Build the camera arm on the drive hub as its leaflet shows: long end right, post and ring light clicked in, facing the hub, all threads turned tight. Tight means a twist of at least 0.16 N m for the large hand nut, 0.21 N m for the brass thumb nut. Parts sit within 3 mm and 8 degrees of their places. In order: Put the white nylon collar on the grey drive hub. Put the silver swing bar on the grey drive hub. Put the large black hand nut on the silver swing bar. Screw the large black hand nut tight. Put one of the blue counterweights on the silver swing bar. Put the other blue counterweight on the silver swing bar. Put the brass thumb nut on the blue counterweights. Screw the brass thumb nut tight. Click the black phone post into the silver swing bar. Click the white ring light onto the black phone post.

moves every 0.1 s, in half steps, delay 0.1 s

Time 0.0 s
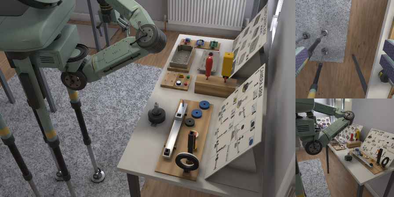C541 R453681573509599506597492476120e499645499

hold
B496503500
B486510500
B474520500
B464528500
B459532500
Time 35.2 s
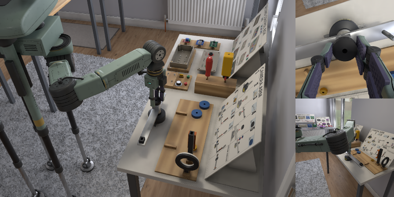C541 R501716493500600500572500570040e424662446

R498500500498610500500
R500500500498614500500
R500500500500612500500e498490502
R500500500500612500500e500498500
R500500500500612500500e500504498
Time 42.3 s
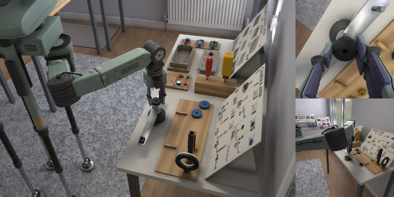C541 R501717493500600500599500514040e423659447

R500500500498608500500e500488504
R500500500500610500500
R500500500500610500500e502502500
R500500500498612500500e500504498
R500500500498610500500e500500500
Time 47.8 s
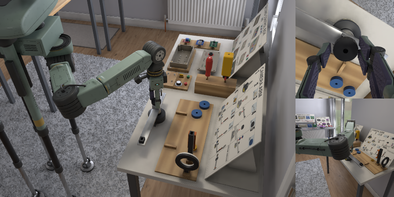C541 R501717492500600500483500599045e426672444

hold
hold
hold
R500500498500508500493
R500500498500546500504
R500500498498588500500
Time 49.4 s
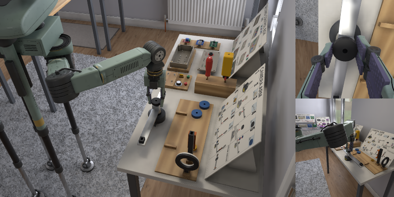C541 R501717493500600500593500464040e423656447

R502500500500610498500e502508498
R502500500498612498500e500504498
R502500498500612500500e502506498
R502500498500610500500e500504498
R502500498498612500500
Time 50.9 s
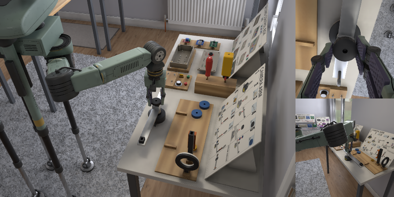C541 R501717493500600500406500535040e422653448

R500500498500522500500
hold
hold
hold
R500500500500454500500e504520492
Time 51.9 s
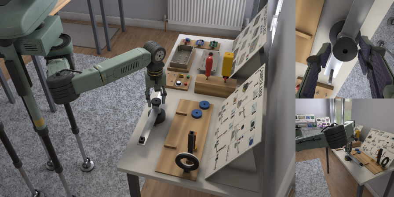C541 R501717492500600500404500471050e423660446

R500500500500392502500
R500502500500394502500
R500500502500390500500
R500500502500392500500
R500500500500392500500
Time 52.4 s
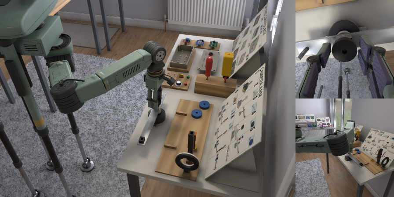C541 R501717492500600500475500403050e426668445

R498500500500394500500e500510498
R498500500500394500500e500494502
R500500500500392500500
R500500498500392500500e502506500
R500500498500394502500e500490502
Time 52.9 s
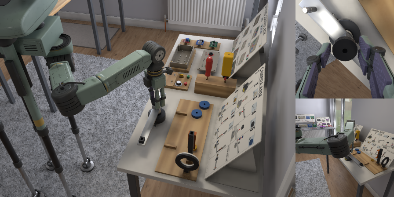C541 R501717493500600500569500427050e426670444

R500500500500392502500
R500500500500394500500
R500502500500394500500e498498500
R500500500500394500500e496484502
R500498500500390500500
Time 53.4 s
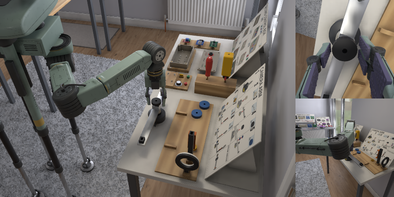C541 R501717492500600499598500520050e425669444

R500500498500398502500
R500502500500438502500
R500500500500480500500
hold
R500500500500500500478
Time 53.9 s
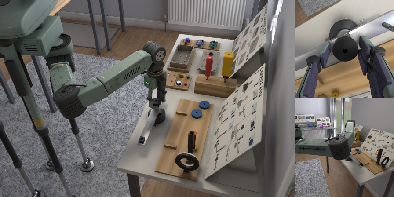C541 R501717492500600499570501571050e426672444

hold
hold
hold
hold
hold
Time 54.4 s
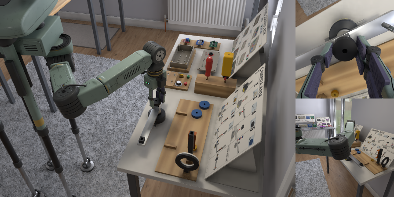C541 R501717492500600500570500571040e426672444

R500500500500508500500
R498500500500542500500
R498500500500580500500
R498500500500596500500
R498500500500602500500
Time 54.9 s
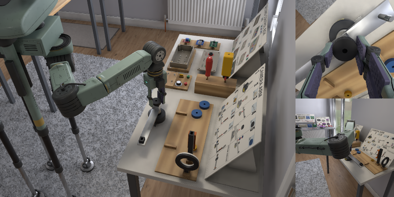C541 R501717492500600500592500538039e425669445

R500500500500604500500
R500500500498604500500
R500500500498600498500
R500500500500602498500
R500500500498600500500
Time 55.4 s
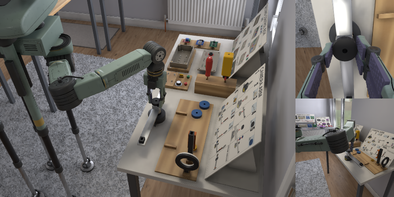C541 R501717492500600500584500446039e424661446

R500500500498600500500
R500500500498602498500
R500500500498600498500e500496502
R502500500498602500500
R502500500498602500500e502490504
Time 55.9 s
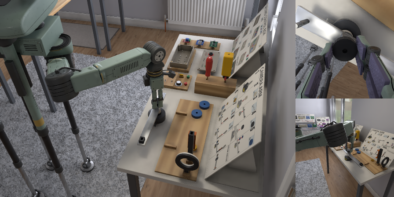C541 R501717493500600500505500400039e423657447

R502500500498604500500e502504498
R502500498498600500500
R502500498498602500500e500500500
R502500498498602500500e500506498
R502500498498592500500
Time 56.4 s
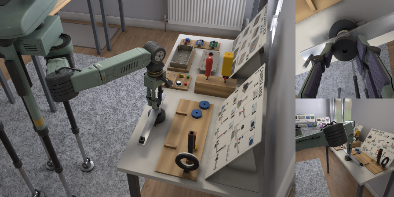C541 R501717493500600500422500438039e423657447

R502500498498584500500e502496502
R502500498498570500500e504512496
R500500498500558500500
R500500498500548500500
R500500498500536500500
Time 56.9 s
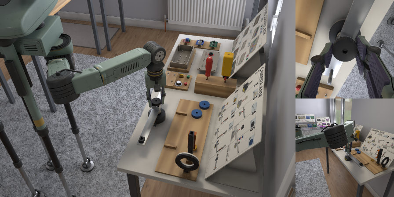C541 R501717492500600500400500495040e423657447

R500500500500522500500
hold
hold
R500498502500502500510
hold
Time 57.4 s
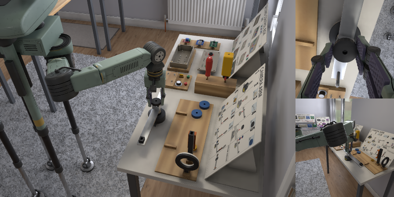C541 R501717492500600500401500512039e422656447

hold
hold
hold
hold
R502476500500488500500
R508450500500474500507
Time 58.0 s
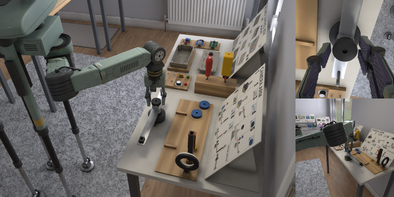C541 R501717492500600500401500512049e422655448

R528440499500454500500
R550446500500438502500
R570468501500434502500e567518521
R586490500500432500500
R592512498500434500500
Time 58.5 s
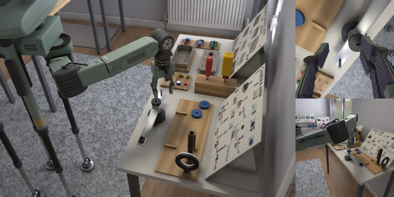C541 R513704493499600500407499463057e436657453

R592528498500438498500
R588542500498442498500
R584552500498442498500
R576562500500440498500
R566570499500438498500
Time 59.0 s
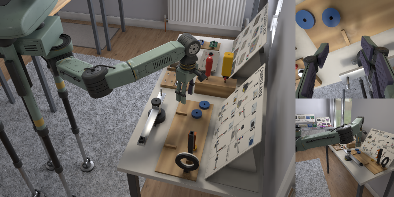C541 R535712492499600500439499421056e452664461

R546570498498442496500
R528566499498448496500
R514542499500468498500
hold
hold
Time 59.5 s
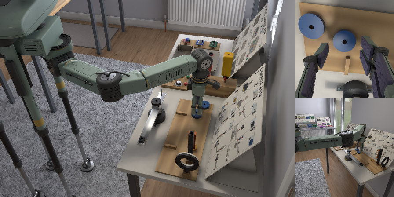C541 R546728492499600500482500402057e460674466

hold
R500516500
R500532502
R500536502
R500530500
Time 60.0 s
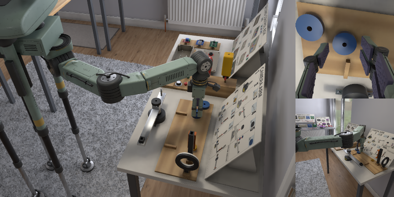C541 R546733493500600500482500402057e460676465

R500522498
R500512498
R498506500
hold
R500500500
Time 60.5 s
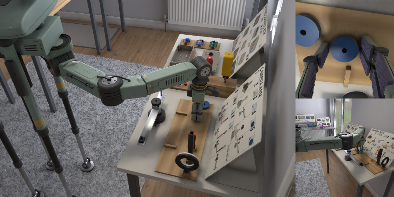C541 R546737492500600500482500402057e460678465

R500500500500500500478
hold
R500500500
hold
hold
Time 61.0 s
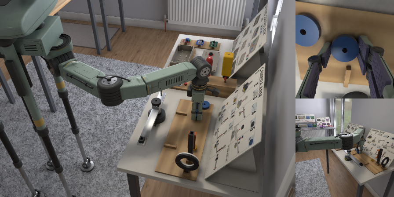C541 R546737492500600500482500402047e460678465

hold
hold
hold
R496474502
R486446507
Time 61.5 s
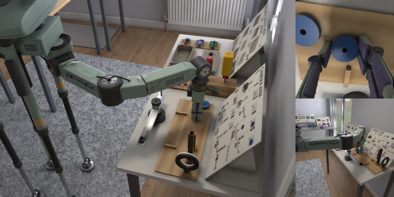C541 R546736492500600500482500402046e460678465

R467428516
R449426526
R434434531502500500500
R426442536
R420450538
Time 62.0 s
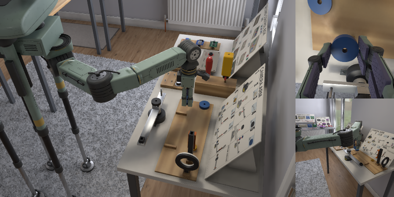C541 R531717499501600500482501402046e450667459

R418458540502500502500
R418468540e461490476
R418476540
R432492535502500502500
R453504524
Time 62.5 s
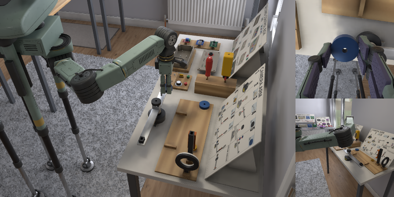C541 R510710510501600501482501402046e440663453

R475508511
R492502506502500500500
hold
R500498500
hold
R500500500
R500502500
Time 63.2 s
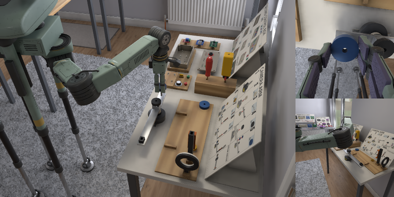C541 R507711511501600502482502402046e439664452

R500506500
R500508500
R500510500
R500510500
R500510500
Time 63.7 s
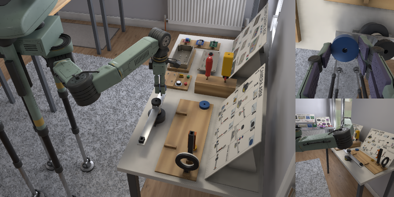C541 R507713511501600502482502402046e439665451

R500510500
R500510500
R500510500
R500510500
R500510500
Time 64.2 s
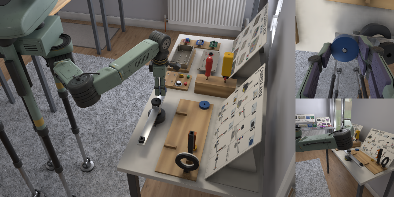C541 R507716511501600502482502402046e439666451

R500510500
R500510500
R500510500
R500510500
R500510500
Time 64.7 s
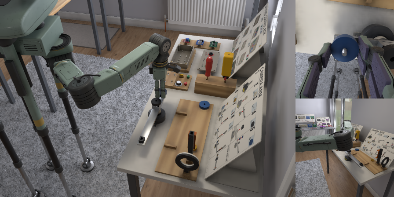C541 R507719511501600502482502402046e439668451

R500510500
R500510500
R500510500
hold
hold
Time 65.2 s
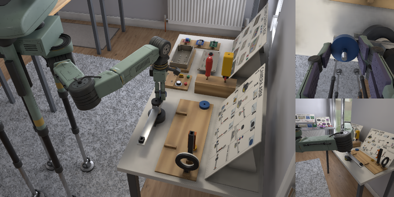C541 R507722511501600502482502402046e439669451

R500500500
hold
R500502500500500500510
hold
R500500500
hold
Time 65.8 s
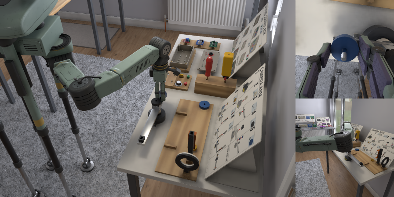C541 R507723511501600502482502402056e439669451

hold
hold
R506474498
R518450497500502500500
R546450494500506500500
R578464492498508500500
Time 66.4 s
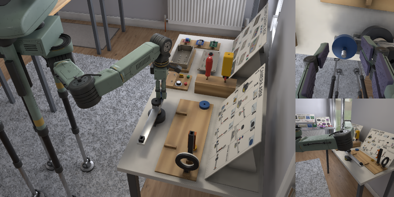C541 R509717511501600502481502402056e440666452

R597486491498506502500
R605504491498506500500
R605518489498506498500
R603528489498506498500
R601538491498506498500
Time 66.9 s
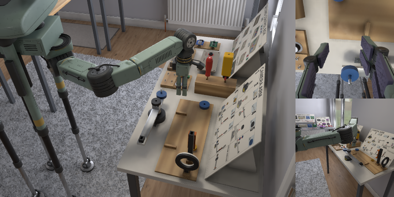C541 R537715508499600501474501403056e459666467

R594548493498506498500
R572554494498506498500
R550556494498506498500
R526538495
hold
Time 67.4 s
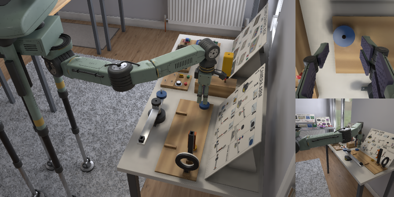C541 R556728506499600500469500405056e471673479

hold
R500500500
R502504500
R500516500
R500530502
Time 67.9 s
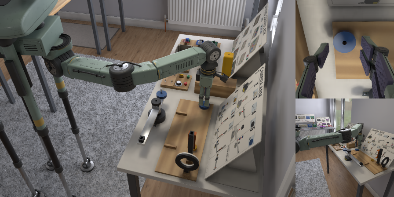C541 R557729506500600500469500405056e471674478

R500536500
R500532500
R498522500
R500512500
hold
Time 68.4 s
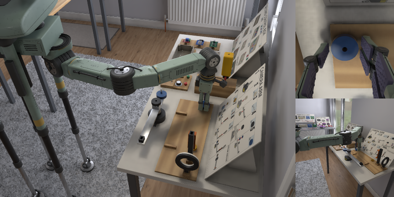C541 R556736506500600500469500405056e471677478

hold
R500500500500500500478
hold
hold
hold
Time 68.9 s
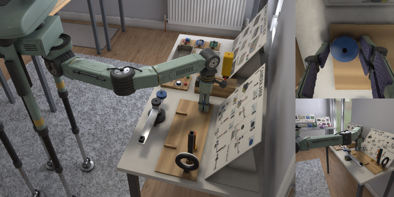C541 R556737506500600500469500405047e471677478

hold
hold
hold
hold
R492470502
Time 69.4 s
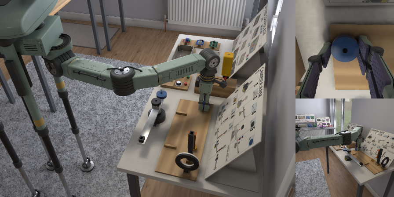C541 R556737506500600500469500405046e471677478

R478440503
R454422504
R434422507e456464456
R418432508
R409440512
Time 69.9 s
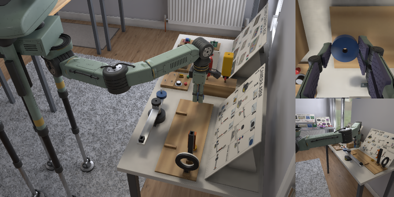C541 R545720507501600500469500405046e461668468

R401448511
R397456511
R397468511
R399480511
R413500510
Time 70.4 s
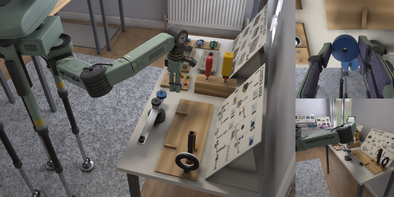C541 R518709510501600500469500405046e444661456

R442518507
R470518505
hold
hold
hold
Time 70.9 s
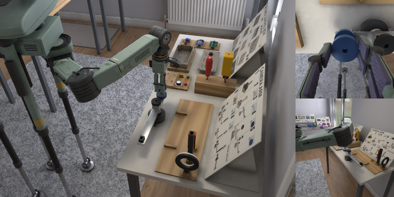C541 R507711512500600500469500405046e439662453

hold
R500500500
R498502500
R498506500
R500508500
R500510500
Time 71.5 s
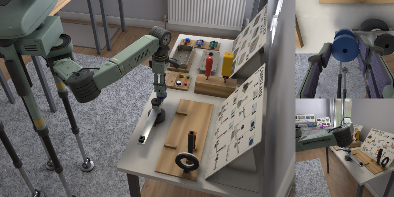C541 R507712512500600500469500405046e439662453

R500510500
R500510500
R500510500
R500510500
R500510500
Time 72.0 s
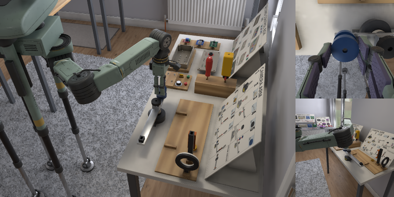C541 R507715512500600500469500405046e439663452

R500510500
R500510500
R500510500
R500510500
R500508500
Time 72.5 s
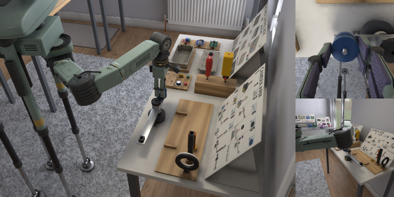C541 R507719512500600500469500405046e440665452

hold
hold
R500502500500500500511
hold
hold
